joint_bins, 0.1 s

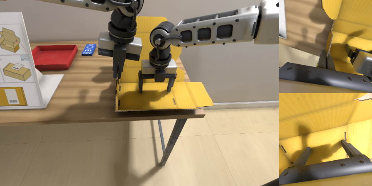R joints 101 21 -114 86 -77 70 -121, 480 -79 17, 0 2 -100, 3 -100 -2, 100. L joints 116 9 -116 83 -66 85 -115, 460 55 113, -1 21 -98, 1 -98 -21, 2. Torso joints 312. Base. Head -2 47. Camera 118 -3 385, 68 -3 -73, -4 -100 0

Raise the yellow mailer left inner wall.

128 128 128 128 128 128 128 232 128 131 125 130 127 129 125 0 128 128 128 128 128 128
